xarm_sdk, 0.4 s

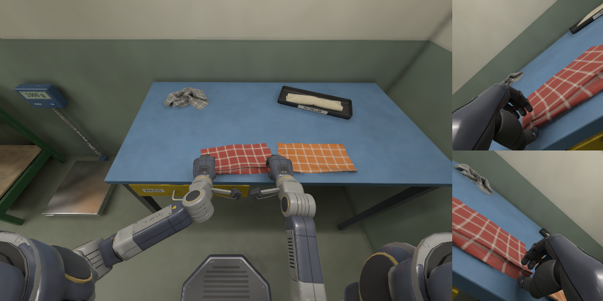R 463 -171 889, 45 0 -89, 89 0 45, 18, tips 15 30 124, 21 63 126, 4 63 125, -13 64 122, -28 64 109. L 461 58 886, 44 0 -90, -90 0 -44, 28, tips 15 -26 124, 21 -69 125, 4 -69 125, -13 -69 122, -29 -70 109. Base. Head 0 52. Camera 107 0 1463, 61 0 -79, 0 -100 0
right.set_servo_cartesian([463.2, -170.6, 889.3, 152.9, -0.1, 90.0])
right.set_gripper_position(158)
right.move_thumb(14.7, 30.3, 124.5)
right.move_index(21.4, 63.4, 126.1)
right.move_middle(4.3, 62.9, 125.4)
right.move_ring(-12.8, 64.4, 122.0)
right.move_little(-27.7, 63.8, 109.0)
left.set_servo_cartesian([460.8, 58.2, 886.2, -154.0, 0.0, -89.8])
left.set_gripper_position(252)
left.move_thumb(15.0, -25.8, 123.8)
left.move_index(21.1, -69.2, 125.2)
left.move_middle(4.0, -69.3, 125.0)
left.move_ring(-12.7, -69.1, 121.6)
left.move_little(-28.6, -69.8, 109.5)
base.move(0.0, 0.0, 0.0)
head.move(0.0, 52.0)

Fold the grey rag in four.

right.set_servo_cartesian([462.6, -170.4, 892.1, 154.0, -0.1, 90.0])
right.set_gripper_position(247)
right.move_thumb(14.8, 24.5, 124.8)
right.move_index(21.5, 69.1, 125.8)
right.move_middle(4.3, 69.5, 125.9)
right.move_ring(-12.9, 69.5, 122.0)
right.move_little(-27.9, 71.9, 109.3)
left.set_servo_cartesian([460.2, 58.5, 889.9, -155.0, 0.0, -89.8])
left.set_gripper_position(316)
left.move_thumb(15.1, -21.7, 124.0)
left.move_index(21.1, -72.6, 125.3)
left.move_middle(4.1, -72.2, 125.1)
left.move_ring(-12.7, -73.3, 121.6)
left.move_little(-27.7, -75.3, 108.9)
base.move(0.0, -0.1, 0.0)
